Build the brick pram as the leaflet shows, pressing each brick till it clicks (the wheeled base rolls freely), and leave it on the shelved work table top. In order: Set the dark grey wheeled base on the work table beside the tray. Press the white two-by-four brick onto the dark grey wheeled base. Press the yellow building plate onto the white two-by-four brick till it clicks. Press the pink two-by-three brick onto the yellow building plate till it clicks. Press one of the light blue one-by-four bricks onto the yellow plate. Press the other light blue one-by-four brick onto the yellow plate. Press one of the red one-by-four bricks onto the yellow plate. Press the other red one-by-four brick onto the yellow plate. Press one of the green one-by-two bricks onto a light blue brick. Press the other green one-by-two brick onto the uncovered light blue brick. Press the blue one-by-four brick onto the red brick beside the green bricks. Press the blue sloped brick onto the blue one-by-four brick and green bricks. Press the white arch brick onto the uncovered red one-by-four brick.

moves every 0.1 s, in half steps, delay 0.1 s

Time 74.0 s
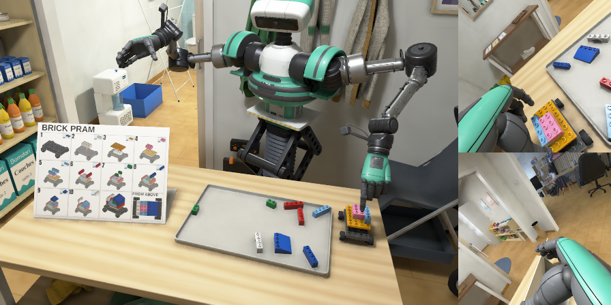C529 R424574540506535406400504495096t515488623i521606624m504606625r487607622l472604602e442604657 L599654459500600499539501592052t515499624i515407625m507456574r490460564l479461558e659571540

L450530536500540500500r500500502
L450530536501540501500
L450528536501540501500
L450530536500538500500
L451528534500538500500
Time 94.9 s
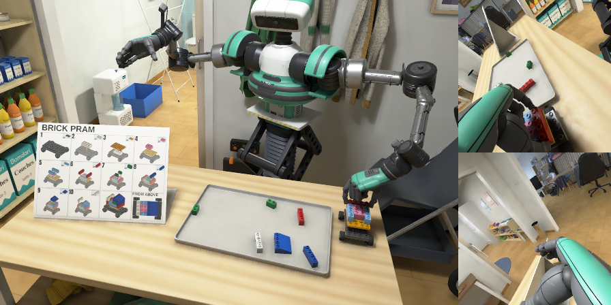C529 R424574540506535406400504495096t515488623i521606624m504606625r487607622l472604602e442604657 L602661465500600501598501479039t515491624i514419625m507455563r490457556l478458551e655583526

L500502500t501474496
L500496500t501473496
L500490500t502471496i503528494
L499490499501502501500
L499496499
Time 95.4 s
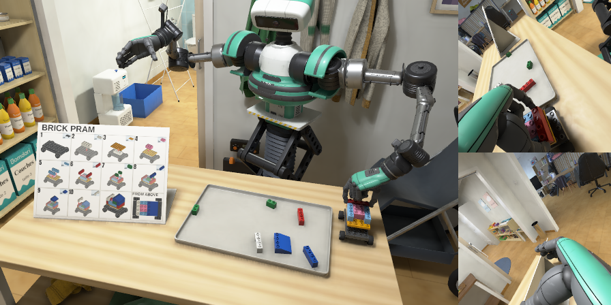C529 R424574540506535406400504495096t515488623i521606624m504606625r487607622l472604602e442604657 L602661465500600502598501479039t515491624i516419625m507455563r490457556l478458551e655583527

L497502500500502500500t502469495i502530493
L499506501t502467494i502531492
L500508500
L500508500t503468495i503531493
Lt503469495i503530493
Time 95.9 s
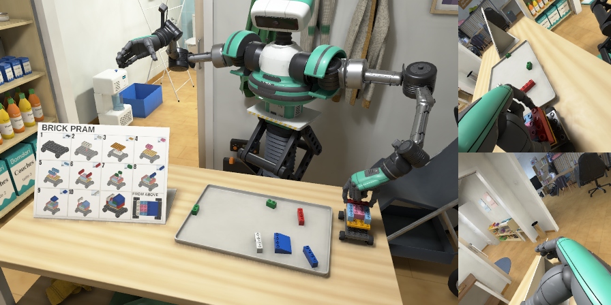C529 R424574540506535406400504495096t515488623i521606624m504606625r487607622l472604602e442604657 L602661465500600502598501478039t515491624i515419625m507455563r490457556l478458551e655583526

hold
L500502500t502470495i502528494
hold
L500504500
L500508500t503472496i504527495
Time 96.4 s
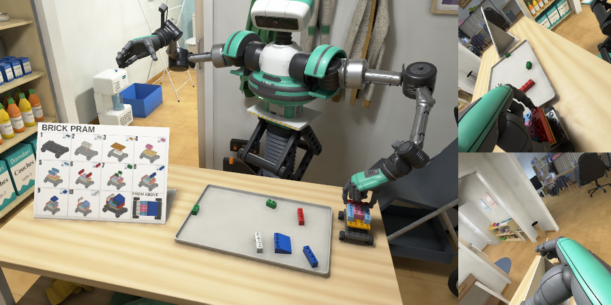C529 R424574540506535406400504495096t515488623i521606624m504606625r487607622l472604602e442604657 L602661465500600502598501478039t514492624i514419625m507455563r490457556l478458551e655583526

L500514500i504526495
L500518500
L499522499t502471496i502527495
L499524499t502470495i502528494
L500526500
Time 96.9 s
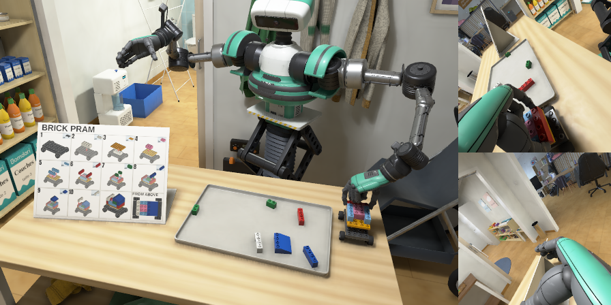C529 R424574540506535406400504495096t515488623i521606624m504606625r487607622l472604602e442604657 L601663465499600501598501478039t515492624i515420625m507455563r490457556l478458551e654584525

L501526501
L503522500
L503514500
L503508500t503470496i504526495
L503508500
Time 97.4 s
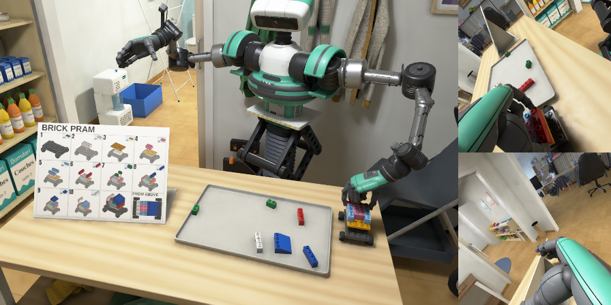C529 R424574540506535406400504495096t515488623i521606624m504606625r487607622l472604602e442604657 L601663465500600501598501478040t514493624i514421625m507455563r490457556l478458551e654584525

hold
hold
hold
hold
hold
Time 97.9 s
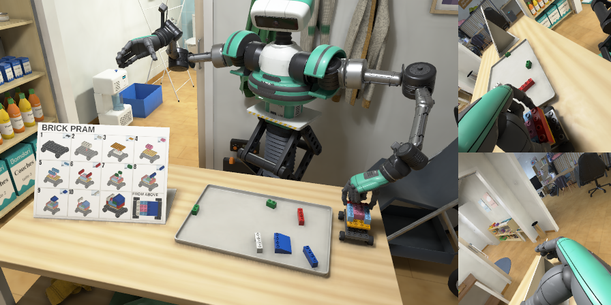C529 R424574540506535406400504495096t515488623i521606624m504606625r487607622l472604602e442604657 L601663465499600502598501478040t515493624i515421625m507455563r490457556l478458551e654584525

L503504500t501481499i501517498
L503500500t500497500i500503500
Lt500501500i500499500
L501500499t500502500
Lt500502500i500499500
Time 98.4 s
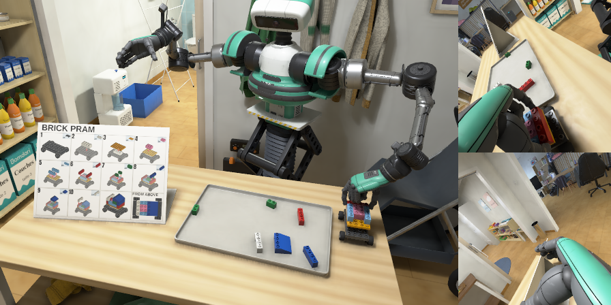C529 R424574540506535406400504495096t515488623i521606624m504606625r487607622l472604602e442604657 L602663465499600502598501478042t515494624i515418625m507455563r490457556l478458551e654584525

L500498500t500503500i500499500
L500490500t500506500i500492500m500501503r500502502l500501502
L500480500t500505500i500489500m500501506r500501503l501502503
L500462500t500502500i500492500m500500506r500502507l501502505
L499448501m500500506r500500504l500501504
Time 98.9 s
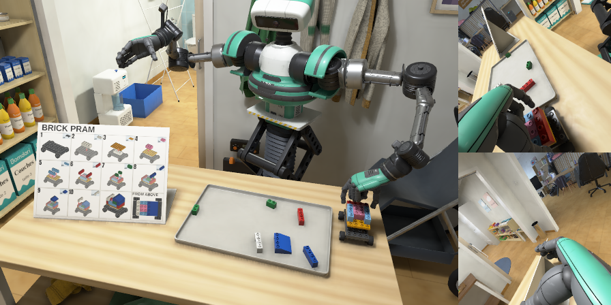C529 R424574540506535406400504495096t515488623i521606624m504606625r487607622l472604602e442604657 L602660465500600502598501478053t515500624i515408625m507456567r490458559l478460554e655583526

L493440502500492500500t500499500m500500505r500500502
L487444502500482500500i500501500m500501504r500500502l500500502
L477464501500472500500
L472488502500466500500r500500502l501500502
L468506503500462500500r500500502
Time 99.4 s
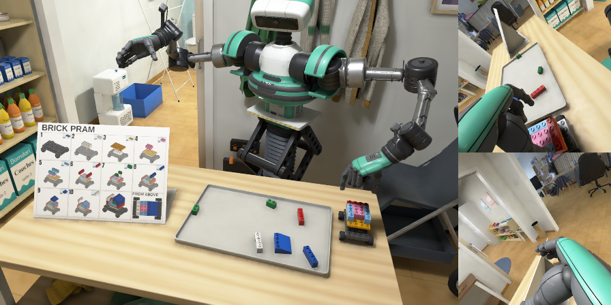C529 R424574540506535406400504495096t515488623i521606624m504606625r487607622l472604602e442604657 L598648465499600502600501493052t515499624i515408625m507457574r490459564l478460558e657579531

L468512503500460500500
L468514503500460500500r500501501
L469514502500462500500r500501501
L466514502500462500500
L468514503500460500500
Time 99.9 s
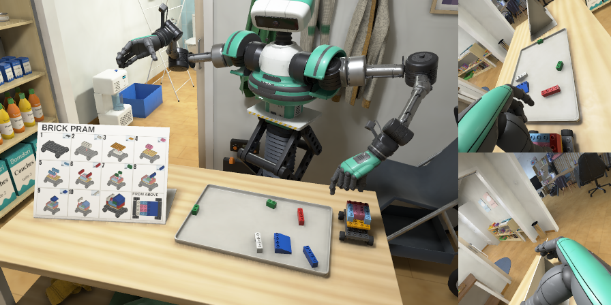C529 R424574540506535406400504495096t515488623i521606624m504606625r487607622l472604602e442604657 L590651466499600502596500527052t515499624i515408625m507457574r490460566l479460559e658575533

L469516502499460499500
L469516502499460499500
L468514503500460500500
L468514503500460500500
L468514503500460500500
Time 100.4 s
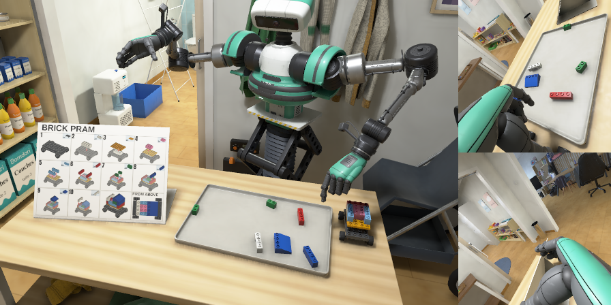C529 R424574540506535406400504495096t515488623i521606624m504606625r487607622l472604602e442604657 L582655466500600501581499559052t515499624i515408625m507457574r490460566l479460559e654567530

L466514505500462500500
L468514503499460501500
L467514501499460501500
L469512499499460501500
L469512499500460500500
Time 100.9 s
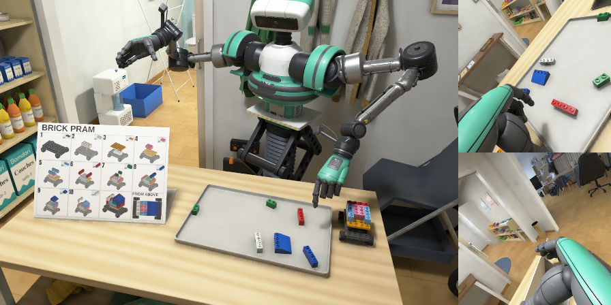C529 R424574540506535406400504495096t515488623i521606624m504606625r487607622l472604602e442604657 L574659467500600501559500581052t515499624i515408625m507457574r490460566l479460559e651569525

L469512499499458499500
L467512501499458499500
L466514502500460500500
L469516502500462500500
L475522502500466500500
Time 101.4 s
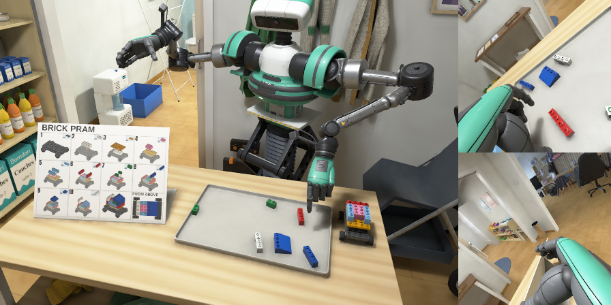C529 R424574540506535406400504495096t515488623i521606624m504606625r487607622l472604602e442604657 L565663467499600500523500597052t515499624i515408625m507457574r490460566l479460559e646586515

L479528503499474499500
L487530502499486499500
L496524502500494500500
L500512500
hold
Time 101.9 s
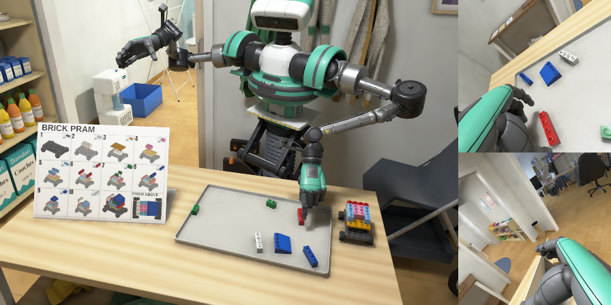C529 R424574540506535406400504495096t515488623i521606624m504606625r487607622l472604602e442604657 L561669467500600500507500600052t515499624i515408625m507457574r490460566l479460559e642595511

hold
L499506501t500499500
L499514501
L497522503
L499526501
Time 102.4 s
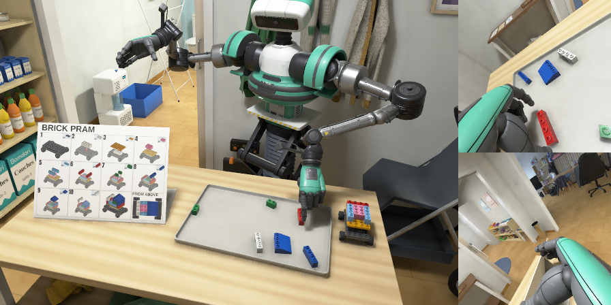C529 R424574540506535406400504495096t515488623i521606624m504606625r487607622l472604602e442604657 L561671467500600500507500600051t515499624i515408625m507457574r490460566l479460559e642596511

L500526500
L500520500
hold
L501502501
hold
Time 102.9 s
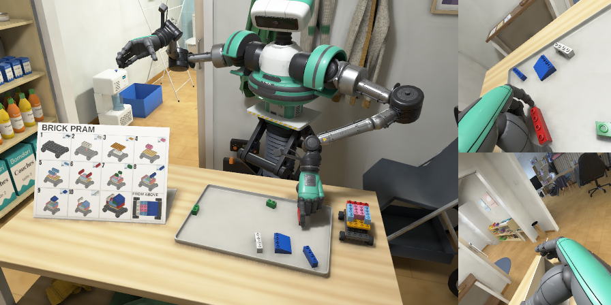C529 R424574540506535406400504495096t515488623i521606624m504606625r487607622l472604602e442604657 L560676467500600500507500600051t515499624i515408625m507457574r490460566l479460559e641598511

hold
Lt500496500i500504500
Lt500490500i500510500
Lt500496500i500502500
Lt500489500i500510500m500500499r500500499
Lt501478498i501522498m500500497r500500497l500500498
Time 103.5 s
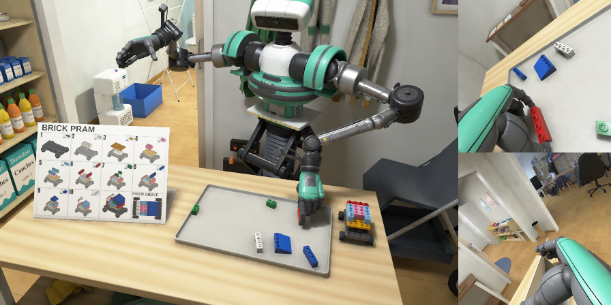C529 R424574540506535406400504495096t515488623i521606624m504606625r487607622l472604602e442604657 L561676467500600500507500600041t515492624i515414625m507457574r490460566l479460559e641598511

Lt502466494i503534494
L500498500t503465493i504534493m500500497r500500497l501500497
L500492500t503464492i504535492m500500497r500500497
L500482500500502500500m500500497l501499498
L504466498500506500500m500500497r500500497l500500498
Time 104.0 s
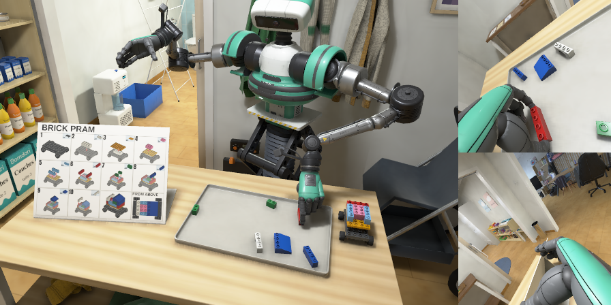C529 R424574540506535406400504495096t515488623i521606624m504606625r487607622l472604602e442604657 L561675467500600500507500600037t515489624i515417625m507457569r490460561l479460556e641597511

L507456495500512500500m500500497l500500498
L516456491500522500500t503467493i504533493m500500497r500499497l500500498
L525464484501532499500t502469494i503531494m500500497l500499498
L529472483501538499500t502471494i503529494m500499498r500499498l500499498
L529476483500540500500t501472495i502528495r500499498
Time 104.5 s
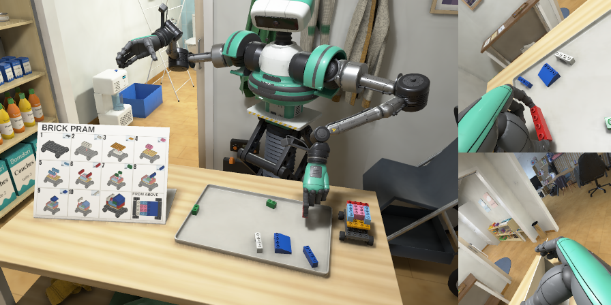C529 R424574540506535406400504495096t515488623i521606624m504606625r487607622l472604602e442604657 L564665465500600500525500597037t515489625i515417625m507457564r490459558l478459552e647585516

L530478484500540500500t501473495i502527495m500499499l500499499
L532478483500538500500m500499499r500499499
L530476481501538501500i503526496r499498499e511462526
L529476483501538501500
L529476483499540501500
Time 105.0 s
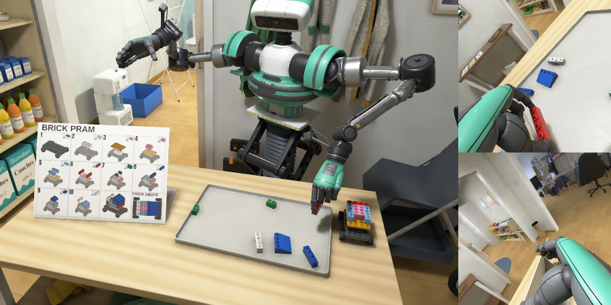C529 R424574540506535406400504495096t515488623i521606624m504606625r487607622l472604602e442604657 L571660461501600501554499584038t515489624i514417625m507455563r490458556l478458551e650575521

L530476481497540500500i503527495
L530476481500538500500t502471495i503528495
L530476481500538500500
L527476481500540500500
L526478483500542500500i501529494
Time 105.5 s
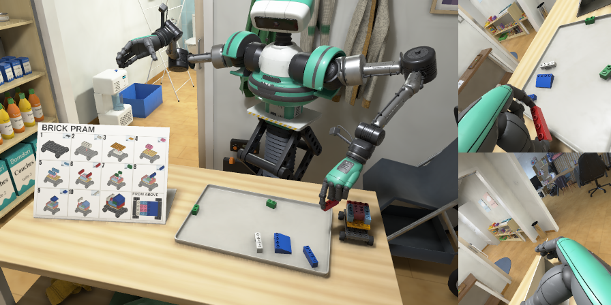C529 R424574540506535406400504495096t515488623i521606624m504606625r487607622l472604602e442604657 L579654456500600500579500561038t515489624i516417626m507455563r489457556l478458551e652571525

L527478484500540500500
L527476484500540500500
L529476483500540500500
L527476481500540500500
L530478481500540500500t502472495i503527495
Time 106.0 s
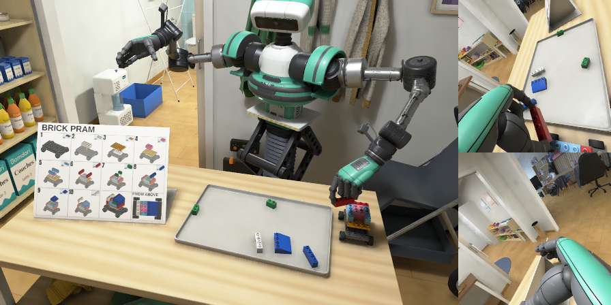C529 R424574540506535406400504495096t515488623i521606624m504606625r487607622l472604602e442604657 L587647451500600500597500526038t515489624i514417625m507455563r489457556l478458551e652580523

L530478481500540500500
L529476483500538500500
L529480483499538499500
L529490483499538499500
L526506483501534499500
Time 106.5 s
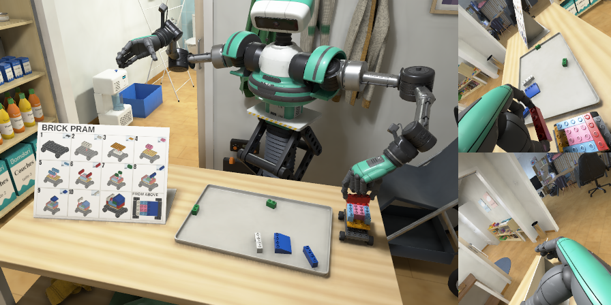C529 R424574540506535406400504495096t515488623i521606624m504606625r487607622l472604602e442604657 L594642447499600500600501495038t515489624i514417625m507455563r489457556l478458551e649585518

L516526488501522499500
L507542495501512499500
L503546500
L501546501
L500544500
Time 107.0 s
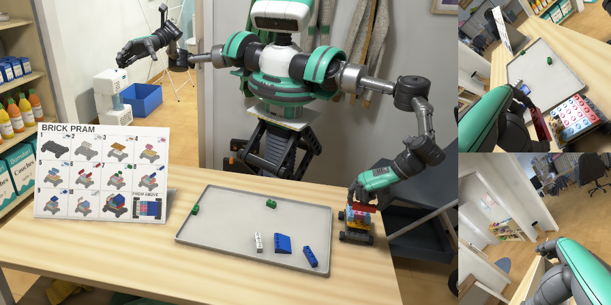C529 R424574540506535406400504495096t515488623i521606624m504606625r487607622l472604602e442604657 L598650445500600500597500477038t515489624i514417625m507455562r489457556l478458551e644591513

L499544501
L500536500
L500524500t501473495
L500510500
hold
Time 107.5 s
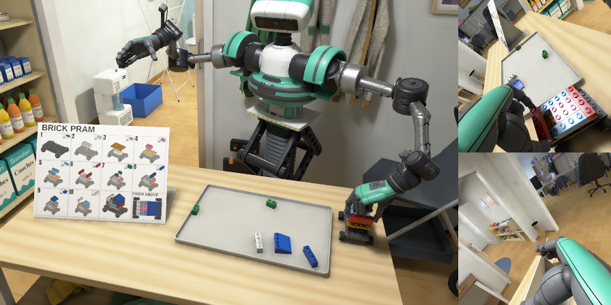C529 R424574540506535406400504495096t515488623i521606624m504606625r487607622l472604602e442604657 L598659445500600500597500477038t515489624i514417625m507455562r489457556l478458551e643592512

hold
Lt501471495i504527495
L500500500
L500502503
L500502506503500497500
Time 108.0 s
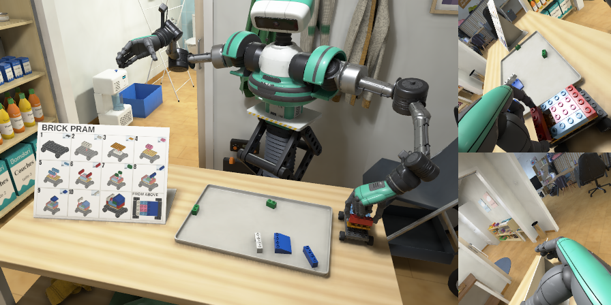C529 R424574540506535406400504495096t515488623i521606624m504606625r487607622l472604602e442604657 L598659445500600500597500477038t514489624i516417625m507455562r489457556l478458551e644592512

L499504507t503471495i502529495
L499506504
L500508503501500499500
L500508500t503470494i502529494
L500506500
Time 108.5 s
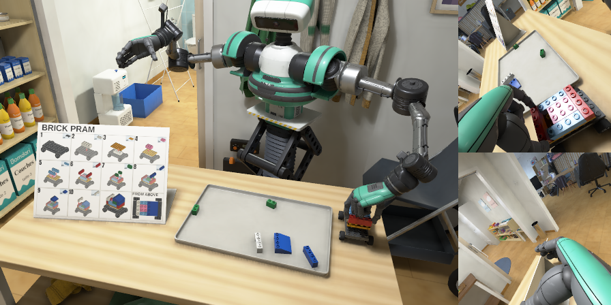C529 R424574540506535406400504495096t515488623i521606624m504606625r487607622l472604602e442604657 L598661446502600502597498477038t514489624i516417625m507455562r489457556l478458551e643592512

L500504500
hold
hold
hold
Lt503471495i503528495
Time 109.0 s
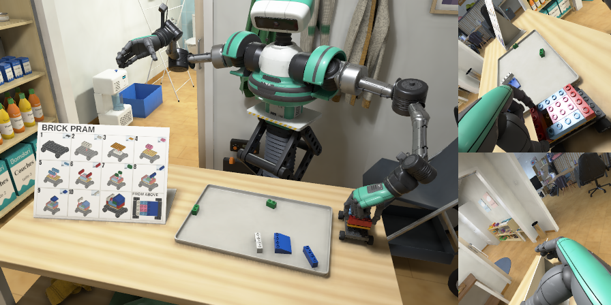C529 R424574540506535406400504495096t515488623i521606624m504606625r487607622l472604602e442604657 L598661446502600502597498477038t514489624i515417625m507455562r489457556l478458551e643593512

hold
L500498500
L500492500
L500488500
L500490503500498500500
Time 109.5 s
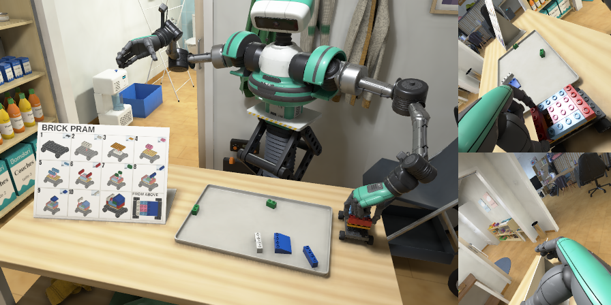C529 R424574540506535406400504495096t515488623i521606624m504606625r487607622l472604602e442604657 L598660446502600502597498477038t515489624i516417625m507455562r489457556l478458551e643592512

hold
L500504503
L501508501
L500510500
L500506500
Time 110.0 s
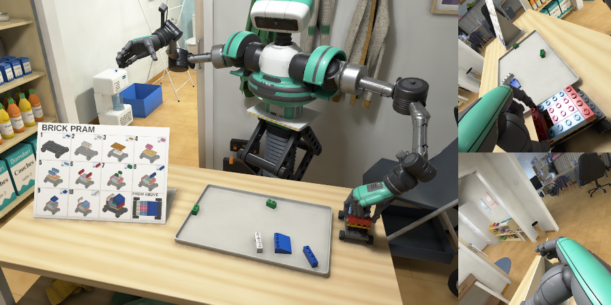C529 R424574540506535406400504495096t515488623i521606624m504606625r487607622l472604602e442604657 L598661446502600502597498478038t515489624i516417625m507455562r489457556l478458551e644592512

hold
L500500500
hold
hold
hold
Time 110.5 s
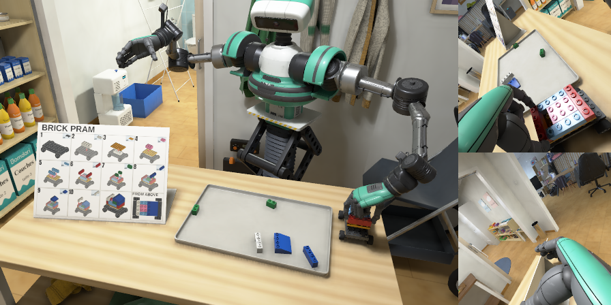C529 R424574540506535406400504495096t515488623i521606624m504606625r487607622l472604602e442604657 L598661446502600502597498478038t515489624i516417625m507455562r489457556l478458551e644592512

Lt504471495
hold
L500504500
L500508500
L501514501
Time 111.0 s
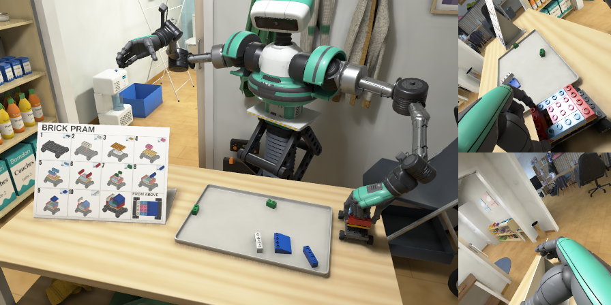C529 R424574540506535406400504495096t515488623i521606624m504606625r487607622l472604602e442604657 L598662446502600502597499478038t516489624i516417625m507455562r489457556l478458551e643592512

L500518503
L500522500
L500524500t502470494i501529494
L500526500
Lt502470495
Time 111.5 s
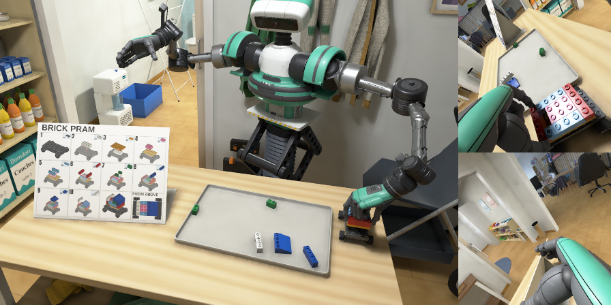C529 R424574540506535406400504495096t515488623i521606624m504606625r487607622l472604602e442604657 L597663446501600501597499478038t514490624i514418625m507455562r489457556l478458551e643593512

L501520501t503471495i504527495
L503512500t503471496i504526496
L501508499
L501508499
hold
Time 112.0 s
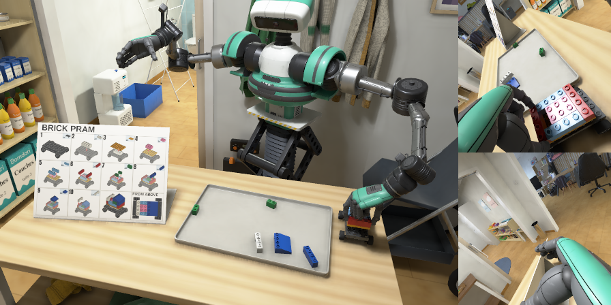C529 R424574540506535406400504495096t515488623i521606624m504606625r487607622l472604602e442604657 L597662446502600502598499478038t515490624i515418625m507455562r489457556l478458551e643593512

L501508501t502470495i502528495
L501508501500500500500t503468494i503529494
Li503530494
hold
Li503529494
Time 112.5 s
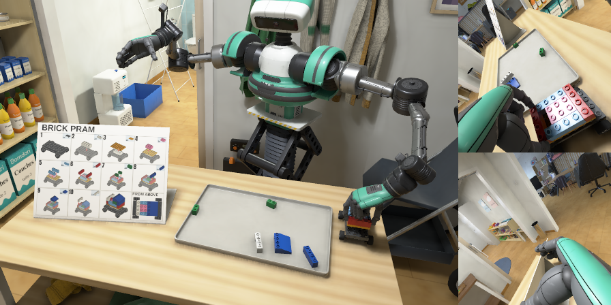C529 R424574540506535406400504495096t515488623i521606624m504606625r487607622l472604602e442604657 L597662446501600501598499478038t514490624i515418625m507455562r489457556l478458551e644592512

Lt502469495i503529495
Lt502478497i502520497
L500504500t500494500i500506500
L500500500t500501500i500499500
Lt500501500i500499500
L501500499t500501500i500498500
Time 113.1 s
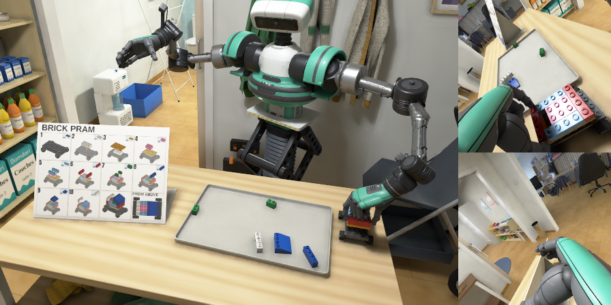C529 R424574540506535406400504495096t515488623i521606624m504606625r487607622l472604602e442604657 L597662446502600502598499478041t514492624i515417625m507455562r489457556l478458551e644592512

L501498501t500502500i500498500
L501496501t500505500i500495500m500501502r500501502l500501501
L500490500t500507500i500492500m500501506r500502504l501502503
L500480500i500494500m500502507r501503505l501502506
L500464500t501502500m500501507r500501506l500500504
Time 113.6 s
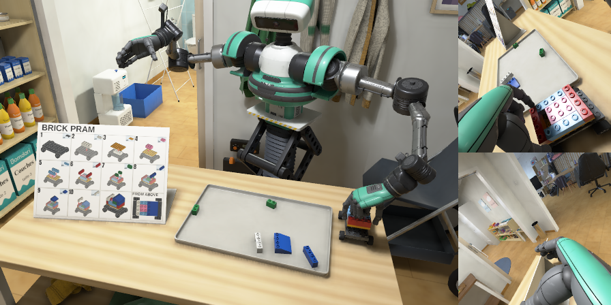C529 R424574540506535406400504495096t515488623i521606624m504606625r487607622l472604602e442604657 L598661446502600502598499478051t514498624i515408625m507456567r490459559l478460553e644592513

L499448501m500500505l500500502
L491436508500502500500m500499504r500500504l500500502
L475440516500506500500r500500502
L451472531500512500500r500500502
L429508547501516501500l501500501
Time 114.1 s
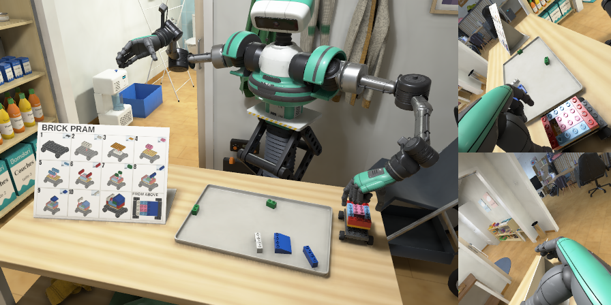C529 R424574540506535406400504495096t515488623i521606624m504606625r487607622l472604602e442604657 L595649448502600501597499476052t515499624i515407625m507456574r490460565l478460558e646589514

L418528553501518501500
L417534555499518501500
L417534555499518501500l500501501
L418532553499518501500
L418530553500518503500
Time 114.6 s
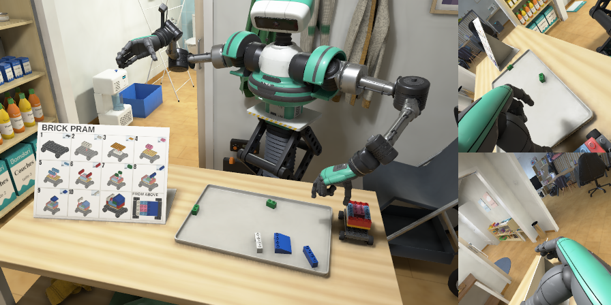C529 R424574540506535406400504495096t515488623i521606624m504606625r487607622l472604602e442604657 L575655460502600501592499461052t515499624i515407625m507456574r490460566l479461559e644591512

L418532553500518503500
L418532553499518501500
L419532552499518501500
L421528550499518501500e457534476
L428526545499516501500e458532478
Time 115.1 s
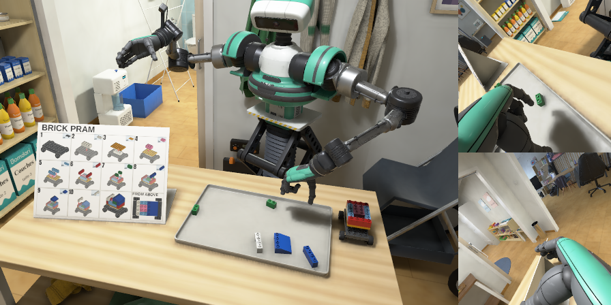C529 R424574540506535406400504495096t515488623i521606624m504606625r487607622l472604602e442604657 L554663474501600500585499447052t515499624i515407625m507456574r490460566l478461559e637600507

L440522538499514501500e462526482
L457520531501510501500
L470510519500506500500
L481506512500504500500
L492502506
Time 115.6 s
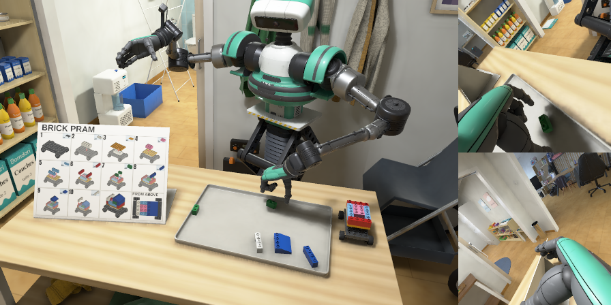C529 R424574540506535406400504495096t515488623i521606624m504606625r487607622l472604602e442604657 L539669483501600500578499438052t515499624i515407625m507456574r490460566l478461559e627607503

hold
hold
hold
Lt500496500i501504500
L500502500t500490500i501510500
L500504500t500487500i500513500
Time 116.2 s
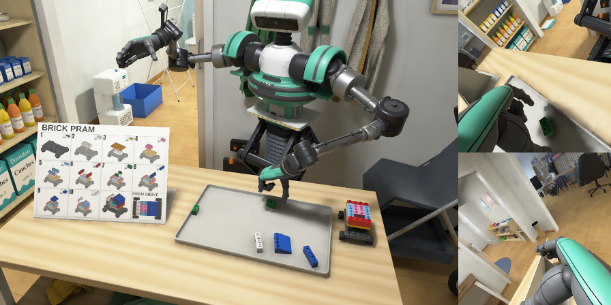C529 R424574540506535406400504495096t515488623i521606624m504606625r487607622l472604602e442604657 L538669483500600500578500437048t515497624i515410625m507456574r490460566l478461559e627607503

L500504500t500488500i500512500
L501504499t500496500i500505500
L501504499t500486498i501514498m500500498r500500498l501499498
L500504500t500499500i500502500m499500500r500501500l501500500
L500504500t500494500i500507500r500501500
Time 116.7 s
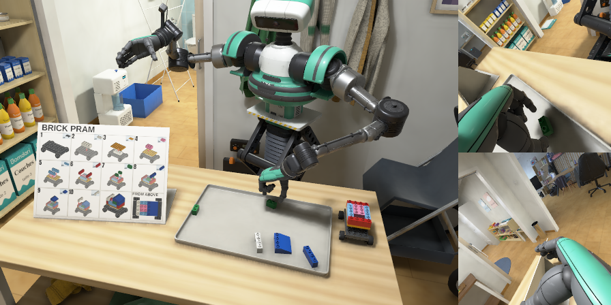C529 R424574540506535406400504495096t515488623i521606624m504606625r487607622l472604602e442604657 L539670483500600500578500437026t515482624i515426625m507456574r490460565l479461559e627607503

L500504500t500504501i499495501m500500501r500500501l500500501
L500506500
L501512501
L501520501
L500522500
